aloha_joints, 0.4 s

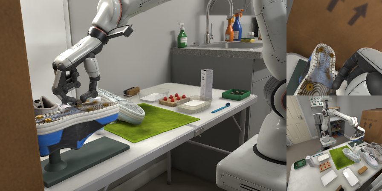R joints -32 11 98 21 54 -77, 507 407 858, 2 2 -100, 26 97 2, 2, tips 25 49 155, 26 82 157, 9 64 89, -14 61 80, -31 59 73. Torso joints 282. Base. Camera -164 844 1072, 66 -71 -24, -73 -68 -3
[-0.555, 0.186, 1.717, 0.369, 0.948, -1.348, 0.02, 0.025, 0.049, 0.155, 0.026, 0.082, 0.157, 0.009, 0.064, 0.089, -0.014, 0.061, 0.080, -0.031, 0.059, 0.073, 0.282, 0.000, 0.000, 0.000]

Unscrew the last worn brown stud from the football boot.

[-0.504, 0.432, 1.389, 0.246, 1.552, -2.087, 0.00, 0.025, 0.057, 0.151, 0.027, 0.073, 0.153, 0.009, 0.064, 0.090, -0.014, 0.061, 0.079, -0.031, 0.059, 0.073, 0.282, 0.000, 0.000, 0.000]
